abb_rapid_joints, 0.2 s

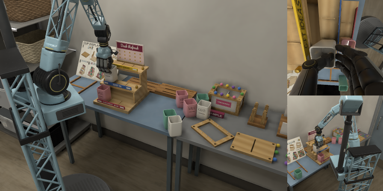R joints -16 22 22 125 -15 35 -160, 486 296 235, 1 1 -100, -88 -48 -1, 0, tips 0 -13 175, 30 8 178, 0 9 177, -30 9 177. Torso joints 598. Base. Camera -137 -1249 1020, 43 74 -52, 85 -52 -3
MoveAbsJ [-15.7,22.4,22.3,124.8,-15.1,34.6,-160.0], vmax, fine, tool0;
g_MoveTo 0.0;
Set_thumb [0.0,-13.1,175.4];
Set_index [30.3,8.0,178.1];
Set_middle [0.0,8.8,177.4];
Set_ring [-30.3,9.4,177.5];
Set_torso [598.5];
Set_base [0.0,0.0,0.0];

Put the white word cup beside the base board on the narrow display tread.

MoveAbsJ [-15.8,23.3,22.1,125.0,-15.6,33.7,-159.8], vmax, fine, tool0;
g_MoveTo 0.1;
Set_thumb [0.0,11.0,162.4];
Set_index [30.3,-5.2,171.8];
Set_middle [0.0,-2.2,172.2];
Set_ring [-30.3,-2.7,171.9];
Set_base [-0.1,0.0,0.0];
